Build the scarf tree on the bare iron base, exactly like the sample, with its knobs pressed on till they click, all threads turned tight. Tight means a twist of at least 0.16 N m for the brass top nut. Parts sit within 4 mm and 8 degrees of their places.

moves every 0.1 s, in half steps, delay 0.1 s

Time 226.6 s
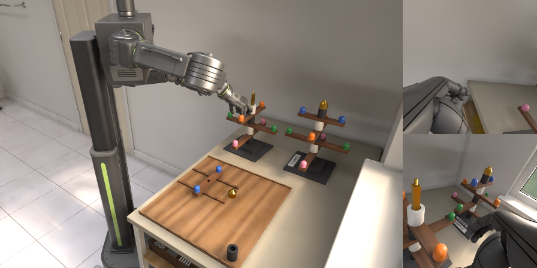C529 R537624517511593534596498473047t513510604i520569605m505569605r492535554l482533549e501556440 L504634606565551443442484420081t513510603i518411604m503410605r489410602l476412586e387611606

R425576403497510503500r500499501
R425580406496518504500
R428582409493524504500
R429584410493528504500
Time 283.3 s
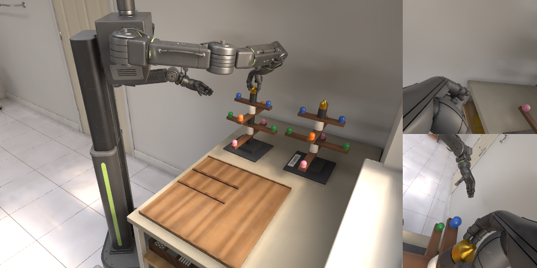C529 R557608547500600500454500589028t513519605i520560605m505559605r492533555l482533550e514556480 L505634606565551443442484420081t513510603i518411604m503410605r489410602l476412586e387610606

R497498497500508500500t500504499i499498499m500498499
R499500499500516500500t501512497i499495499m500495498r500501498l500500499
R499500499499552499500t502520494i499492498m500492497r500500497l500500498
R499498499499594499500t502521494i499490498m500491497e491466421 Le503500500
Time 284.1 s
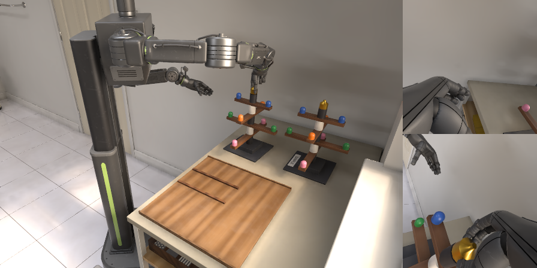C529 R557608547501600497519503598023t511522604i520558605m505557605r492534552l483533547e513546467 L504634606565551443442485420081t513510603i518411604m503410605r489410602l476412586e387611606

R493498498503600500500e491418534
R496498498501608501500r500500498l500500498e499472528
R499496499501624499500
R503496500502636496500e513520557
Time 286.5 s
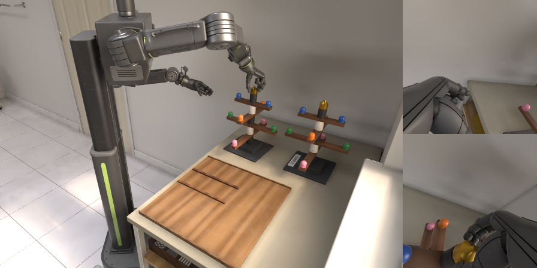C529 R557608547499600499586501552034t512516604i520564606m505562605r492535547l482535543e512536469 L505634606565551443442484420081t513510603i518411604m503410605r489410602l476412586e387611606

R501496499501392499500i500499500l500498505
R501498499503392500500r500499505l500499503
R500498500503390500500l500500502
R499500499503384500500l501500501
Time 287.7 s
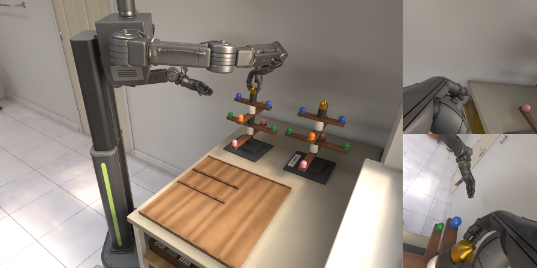C529 R557608547500600500452500588034t512516604i520563606m505563605r492533555l482533549e515556481 L504634606565551443442484420081t513510603i518411604m503410605r489410602l476412586e387611606

hold
hold
R499500499
R499502499
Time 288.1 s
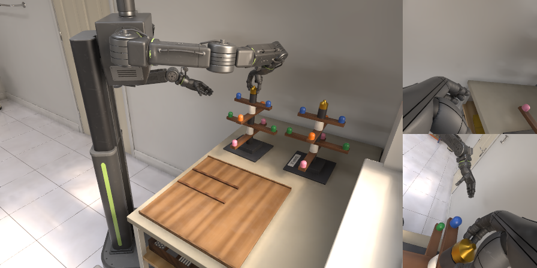C529 R557608547500600500452500588034t512516604i520563606m505563605r492533555l482533549e515556481 L505634606565551443442484420081t513510603i518411604m503410605r489410602l476412586e387611606

hold
hold
hold
R496498498500502500500t500503500i500496500m500497500
R496498498500506500500t500505500i500494500m500495500
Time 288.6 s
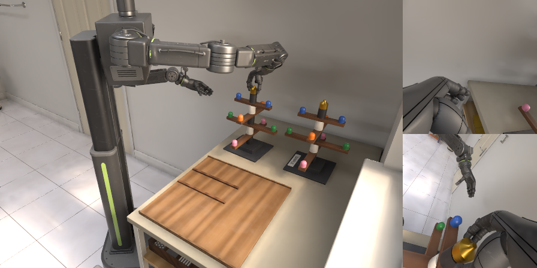C529 R557608547500600500453500588034t512516604i520563606m505563605r492533555l482533549e515556481 L505634606565551443442484420081t513510603i518411604m503410605r489410602l476412586e387611606

R497498497500508500500i500494500m500495500
R497498497500508500500t500504500i500495500m500495500
R497498497500508500500t501504499i499497499m500498499
R499498499500516500500t502512497i499494498m500495498r500501498l500500499
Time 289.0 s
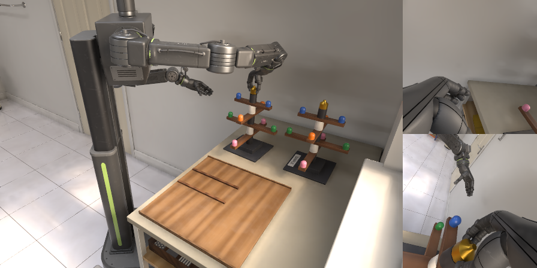C529 R557608547500600500456500590027t512519605i520558606m505558606r492533555l482533549e514556480 L505634606565551443442484420081t513510603i518411604m503410605r489410602l476412586e387611606

R499500499500552500500t502520494i498491497m500493497r500500497l500500498
R499498499499594499500t502520494i499489497m500492497l501500498e491464418
R497498497500622497500t502520494i498488497m500491497r500500498l501501498
R494496497501632499500t503519494r500500498l501501498e487396449
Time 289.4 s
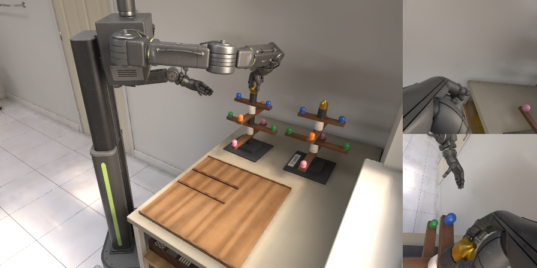C529 R557608548500600498480502598023t511522604i520558605m505557605r492534553l482533548e514554473 L505634606565551443442484420081t513510603i518411604m503410605r489410602l476412586e387611606

R493496498504624499500t504519494r500500498
R494496500504610499500r500500498l500500498e487380521
R494498500503602500500e492428527
R496498498503612500500r500500498l500500498e499472528
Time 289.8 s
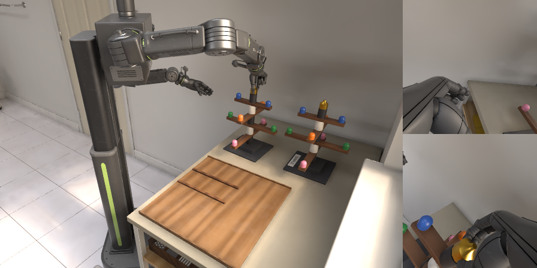C529 R557608547500600498551501586023t511522604i520558605m505556605r492534550l482534546e512536468 L505634606565551443442485420081t513510603i518411604m503410605r489410602l476412586e387611606

R499498499501626499500
R501496499502638496500
R501496501499642496500t504519494r500501499l500501499
R499496501500642497500
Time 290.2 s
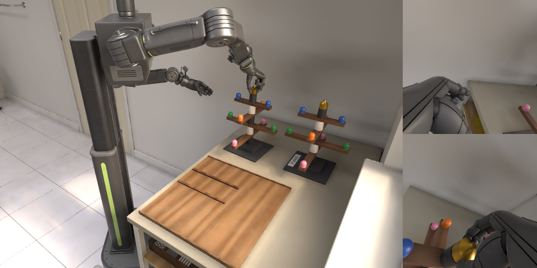C529 R557608547499600500597501524023t511522604i520558605m505556605r492534549l482534544e513533478 L505634606565551443442485420081t513510603i518411604m503410605r489410602l476412586e387611606

R496496501499634499500e498500617
R494496500499596499500e493490595
Rm499492497r500501499
R496496498499520499500
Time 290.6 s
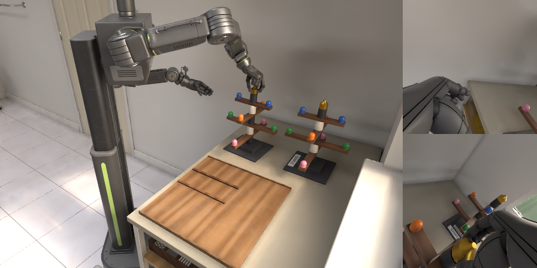C529 R557608547500600501592501460023t511522604i520558605m506556605r492534548l482535543e513533491 L505634606565551443442484420081t513510603i518411604m503410605r489410602l476412586e387611606

hold
hold
hold
R499496499500492500500t504516496i499490497m500494498r499501500
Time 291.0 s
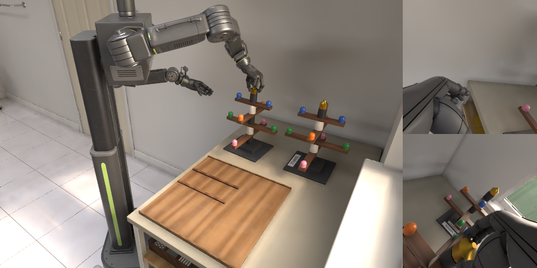C529 R557608547500600500588500452022t512522604i520558605m505556605r492535547l482535543e512532494 L505634606565551443442484420081t513510603i518411604m503410605r489410602l476412586e387611606

R499496499500478500500t501506499i500496499m500498499r500501500
R499496496500446500500t500499500i500501500m500501500r500499500
R497498497500414503500t499499500r500499500e505504421
R496498496501392501500t499499500i499502500m500502500e507526394
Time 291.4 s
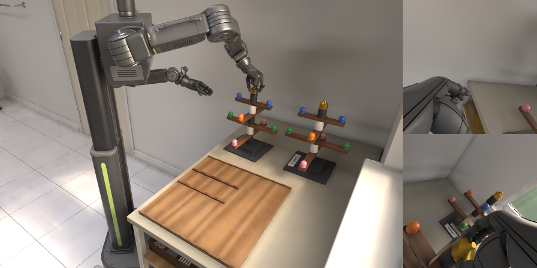C529 R557608548500600500593500463024t512521604i520559606m504556605r492536547l482535543e512532491 L505634606565551443442484420081t513510603i518411604m503410605r489410602l476412586e387611606

R496498496500382500500t499498500i500502500m500503500
R499498496501380499500t499497500i500504500m500505500
R497500497501380499500i500503500
R499498499503384500500t500498500r500500502l500500501
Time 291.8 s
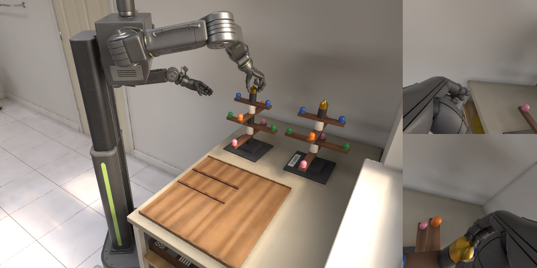C529 R557608547499600499593501536032t511517604i520563606m504561605r492535547l482535543e512536471 L505634606565551443442484420081t513510603i518411604m503410605r489410602l476412586e387611606

R499498499503388500500t501499500r500499505l500498504
R500496500503392500500i500499500m501501500l500499503
R501498499503392500500l501498504
R500498500503388500500r500500502l501499503
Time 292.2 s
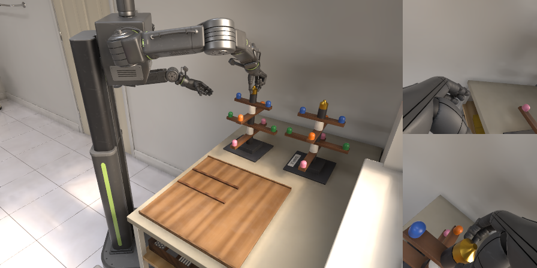C529 R557608547499600498552502585034t512516604i520563606m505562605r492534552l482534546e512542465 L504634606565551443442484420081t513510603i518411604m503410605r489410602l476412586e387611606

R499500499503384500500r500500502
R497498500503378500500e512568565
R496498501503378500500r500500502l500500501e513542595
R494498503504398502500l500500501
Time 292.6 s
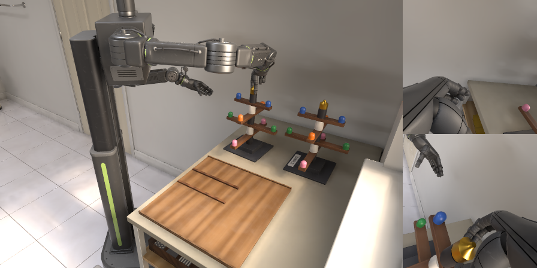C529 R557608547500600498487502599034t512516604i520563606m505563605r492534554l482533549e514555473 L505634606565551443442485420081t513510603i518411604m503410605r489410602l476412586e387611606

R494498503503436500500
Rr500500501
hold
hold
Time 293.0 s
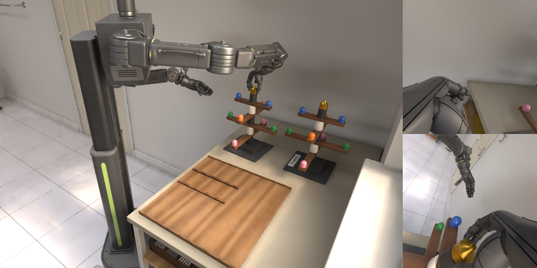C529 R557608548500600500452500588034t512516604i520563606m505563605r492534555l482533550e514556481 L505634606565551443442484420081t513510603i518411604m503410605r489410602l476412586e387611606

hold
R499498499500504500500t501502500i500496499m500498500
R499498499500506500500t501505500i500494499m500496500
R497498497500508500500i500494500m500496500
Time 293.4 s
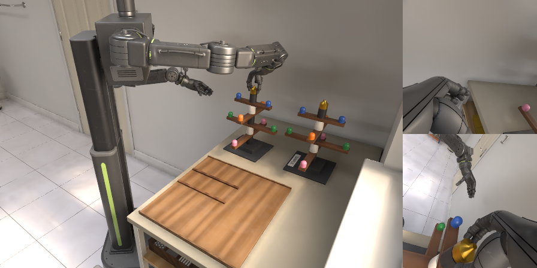C529 R557608547500600500453500588032t512517604i520561605m505562605r492534556l482533550e514556481 L505634606565551443442484420081t513510603i518411604m503410605r489410602l476412586e387611606

R497498497500508500500t500504500m500496500
R497498497499510499500t500499500i500501500m500496500
R497500497499516499500t500504499i500498499m500499500
R499500499499552499500t501512497i499494498m500496498r500500498l500500499e496482449
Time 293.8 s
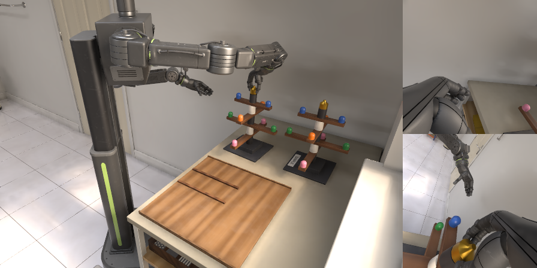C529 R557608547500600500457500590027t513519605i520559606m505558605r492534556l482533550e514556479 L505634606565551443442484420081t513510603i518411604m503410605r489410602l476412586e387611606

R499500499500594500500t502516496i499492498m500496498l501500498
R497498497501622499500t502515496i499492498m500495498r500500497e488436415 Le501498499
R494496497503632497500t503517496i499490498m499494498l501500498e487400446
R493496498504622499500t503518495i498489498m499493498r500500498l500500498e486370491
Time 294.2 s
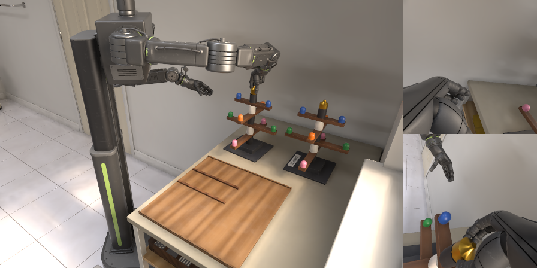C529 R557608547500600498509502600023t512522604i520558605m505557604r492534553l483533548e513547467 L505634606565551443442484420081t513510603i518411604m503410605r489410602l476412586e387611606

R494496500504608499500i498489497r500500498l500500498e487374526
R494498500503600500500i498488497r500500498l500500498e491418534
R496498498501608501500r500500498e499474528
R499498499501624499500
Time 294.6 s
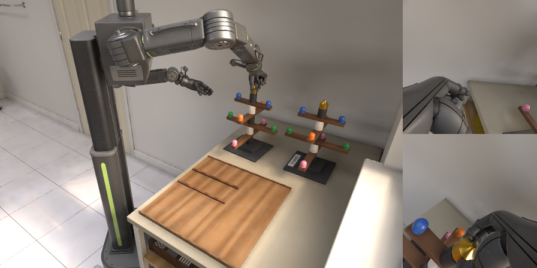C529 R557608547499600499567501574022t511522604i520558605m504556604r492533551l482533546e511531470 L505634606565551443442484420081t513510603i518411604m503410605r489410602l476412586e387611606

R501496499502636496500t504518495r500500498l500501498
R501496501502642496500
R499496501500644497500
R497498503499638499500r500501499l500501499e498502617
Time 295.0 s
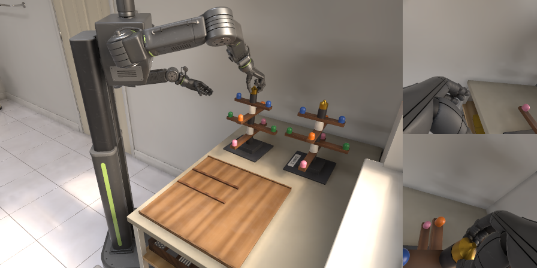C529 R557608547499600500599501516022t512522604i520558605m504556604r492533549l482534544e512532477 L505634606565551443442485420081t513510603i518411604m503410605r489410602l476412586e387611606

R494496500499602499500
R494496500499558499500e491486561
hold
Rt504515496i498489497m501495498r499501499l500501499
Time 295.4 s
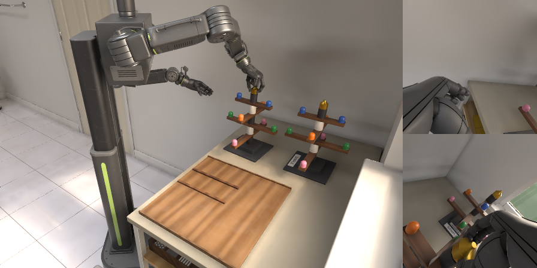C529 R557608548500600500588500453022t512522604i520558605m504556605r492534548l482534543e512532494 L505634606565551443442484420081t513510603i518411604m503410605r489410602l476412586e387611606

Rt504511497i498491498m501496499
R497496497
Rr500501499
hold
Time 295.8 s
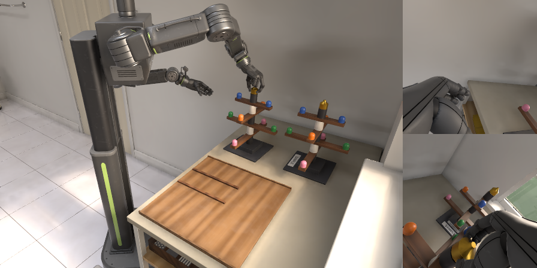C529 R557608547500600500588500452023t513522604i520559606m505557605r491535547l482535542e512532494 L505634606565551443442484420081t513510603i518411604m503410605r489410602l476412586e387611606

R497494497
hold
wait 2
R497494497500492500500t501507499i499495499m500498499
R497496497500480500500t500501500i500499500m500499500
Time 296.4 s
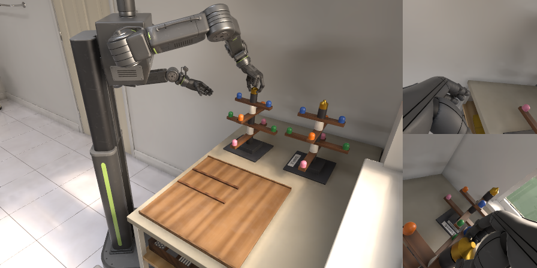C529 R557608547500600500588500452023t513522604i520559606m505557605r492536547l482535542e512532494 L505634606565551443442484420081t513510603i518411604m503410605r489410602l476412586e387611606

R497496497500446500500t500499500i500501500m500501500
R497496497500414500500t500499500i500502500m500502500e507508420
R497496497500390500500t500498500i500502500m500503500e509532393
R497498497501382501500t500498500i500502500m500503500
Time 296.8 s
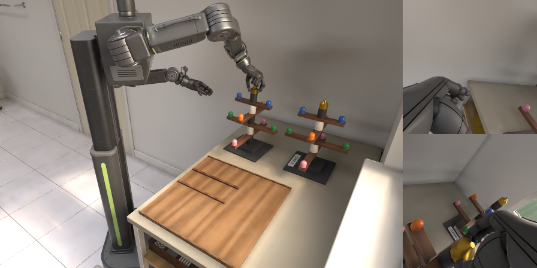C529 R557608547500600499599500484028t513519605i520561606m505558605r492536547l482535542e513532483 L504634606565551443442484420081t513510603i518411604m503410605r489410602l476412586e387611606

R499500496503380500500t500497500i500503500m500503500
R497500497503380500500e492512425
R497498497501384499500m500502500r500500501l500500501
R499498499501388499500i500500499r500498502l500499501
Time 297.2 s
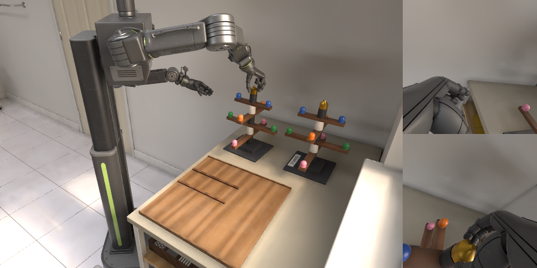C529 R557608547499600499586501552034t513516605i520564606m505561605r492536547l482535542e512536469 L505634606565551443442484420081t513510603i518411604m503410605r489410602l476412586e387611606

R500496500503392500500r500498505l500499503
R500498500503392500500i500499500r500499503l501498505
R500498500503390500500r500500506l500499503
R499500499503384500500
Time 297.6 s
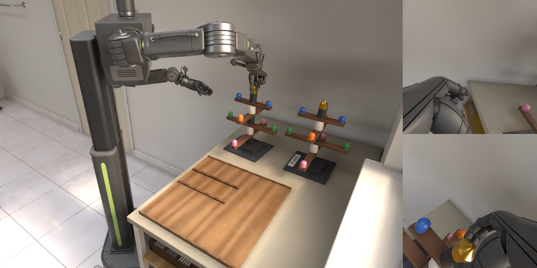C529 R557608547500600498538502592034t513516605i520563605m505562605r492534551l482534546e512546465 L504634606565551443442484420081t513510603i518411604m503410605r489410602l476412586e387611606

R497500500503380500500l500500501e514570564
R496500501504378502500r500500502
R494498503504398502500t499500500e511522599
R493498501503436500500l500500501
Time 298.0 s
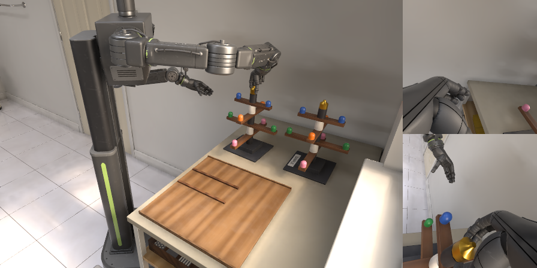C529 R557608547500600499470501596034t513516605i520563606m505562605r492534555l482533548e514556477 L505634606565551443442485420081t513510603i518411604m503410605r489410602l476412586e387611606

Rl500500501
Rl500500501
R499498496l501499502
hold
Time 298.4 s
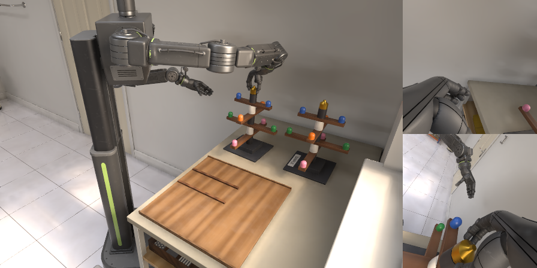C529 R557608547500600500452500588034t512516605i520563606m505562605r492534555l482533549e515556480 L504634606565551443442484420081t513510603i518411604m503410605r489410602l476412586e387611606

hold
R499500499500502500500t500503500i500496500m500497500
R499500499500506500500t500505500i500494500m500495500
R499500499500508500500t500505500i500494500m500495500
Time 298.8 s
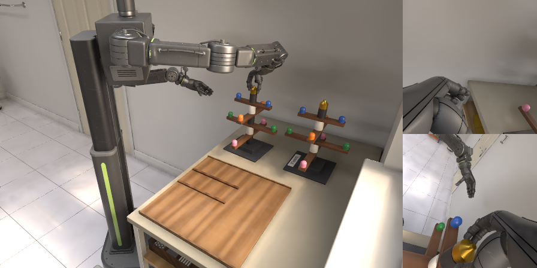C529 R557608547500600500453500588032t512517605i520561606m505561605r492534555l482532550e515556480 L505634606565551443442484420081t513510603i518411604m503410605r489410602l476412586e387611606

R499498499500510500500t500505500i500495500m500495500
R497498497500508500500t501505499i500497499m500498499
R497500497500516500500t501513497i499493498m500495498r500500498l500500498
R499500499499552499500t502521494i499490497m500492497
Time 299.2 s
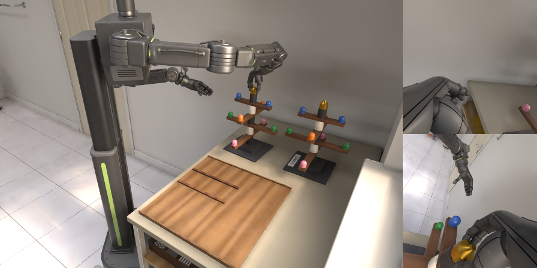C529 R557608547500600500457500590027t512519605i520558606m505558606r492534555l482532550e514555479 L504634606565551443442484420081t513510603i518411604m503410605r489410602l476412586e387611606

R499498499499594499500t502521494i498489497m499492497r500500497l501500498e491464418
R497498497499622499500t503521494i498487497m499490497l501500498
R494496497501630499500t504520494r500500498e487400449
R494496500504622499500r500500498l500500498
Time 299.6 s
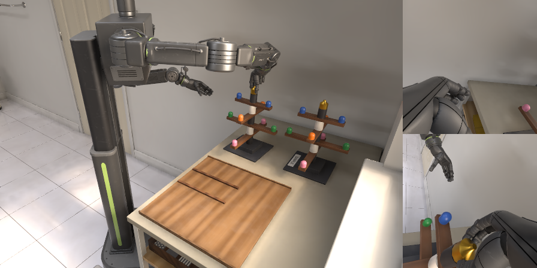C529 R557608547500600497509503600023t511522604i520558606m505557605r492534553l483533547e513547467 L505634606565551443442484420081t513510603i518411604m503410605r489410602l476412586e387611606

R494496500504608499500t505521493r500500498l500500498
R494498500503600500500e489410535
R496498498500608500500i498487496r500500498l500500498e498466530
R499498499501624499500
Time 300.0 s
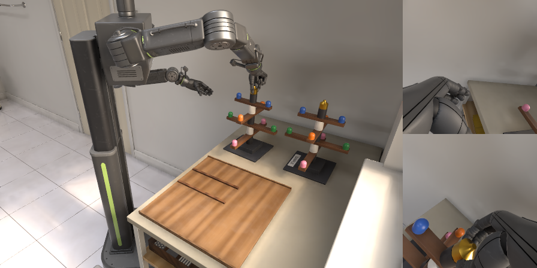C529 R557608547499600499567502574023t512522604i520558606m504556605r492534551l483533545e511531471 L505634606565551443442484420081t513510603i518411604m503410605r489410602l476412586e387611606

R500496500502636496500
R500496500502642496500r500501498l500501499e513526575
R499496501500644497500e508518599
R497498500499638499500e498498620
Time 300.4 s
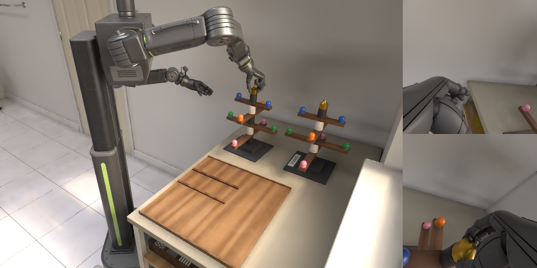C529 R557608547499600500599501516023t512522604i520558606m504556605r492534549l482533544e512532477 L505634606565551443442485420081t513510603i518411604m503410605r489410602l476412586e387611606

R496496501499602499500
R494496500e493490562
Rr499501499l500501500e495494527
hold
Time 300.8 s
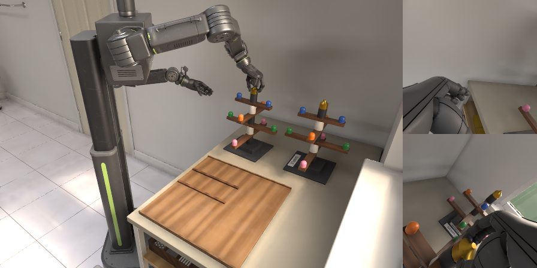C529 R557608548500600500589500454023t512522604i520558606m504556605r492534548l482534543e512532493 L505634606565551443442484420081t513510603i518411604m503410605r489410602l476412586e387611606

hold
R497496497
Rt503519494m500492497r500501499
R499496499500496500500t502509498i499494499m500496499
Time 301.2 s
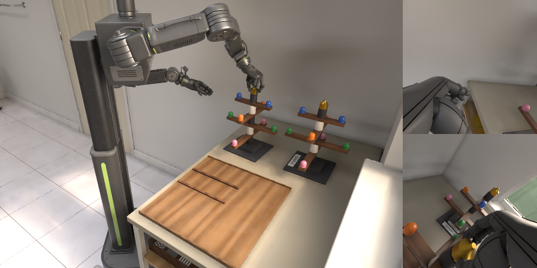C529 R557608547500600500588500453023t512522604i520558606m504556605r491535547l482535543e512531494 L505634606565551443442484420081t513510603i518411604m503410605r489410602l476412586e387611606

R497496497500488500500t500499500i500501500m500501500r500499500
R497496497500462500500r500499500
R497498497500428500500t500499500i500502500m500502500
R497498497500400500500t500499500i500502500m500502500e509522398
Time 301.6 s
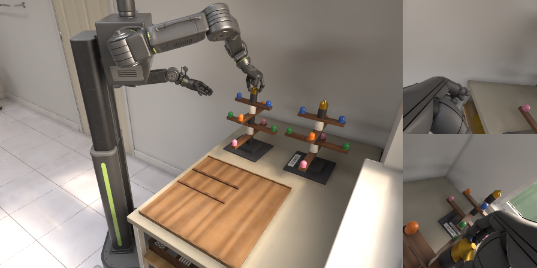C529 R557608547500600500593500464027t512519604i521559606m504557605r491535547l482535543e512530490 L505634606565551443442484420081t513510603i518411604m503410605r489410602l476412586e387611606

R497498497500384500500t500497500i500503500m500503500
R497500494500380500500t500496500i500504500m500504500r500499503l500499503
R499500496501378501500i499502500m501504500
R497500497501382501500t500499500i499501499r500499506l501498503
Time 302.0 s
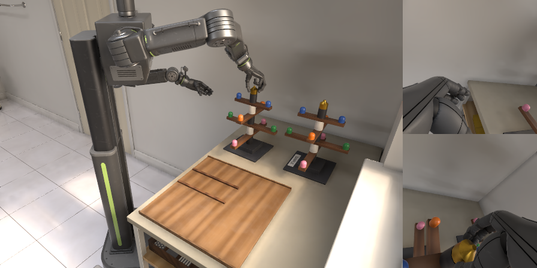C529 R557608547500600499596501529033t512516605i521563606m504561605r491534549l482534544e512534473 L505634606565551443442484420081t513510603i518411604m503410605r489410602l476412586e387611606

R497498500503386500500l501499504
R500496500504392499500i500499500
R500496500504392499500r500500502
R501498499503390500500r500500502l500500501
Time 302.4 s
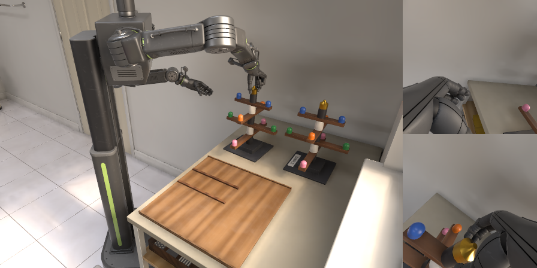C529 R557608547499600498563502577035t512516604i520563605m505563605r492534553l482532548e512537467 L504634606565551443442484420081t513510603i518411604m503410605r489410602l476412586e387611606

R499498499503386500500l500500501
R497500500503380500500
R496500501503378500500e513552581
R496498501503386503500
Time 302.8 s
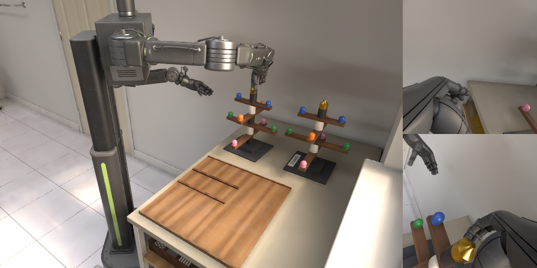C529 R557608547500600498503502600035t512516605i520563606m505563605r492534555l482533550e513552467 L505634606565551443442485420081t513510603i518411604m503410605r489410602l476412586e387611606

R496496501503420500500
R496496501
hold
hold
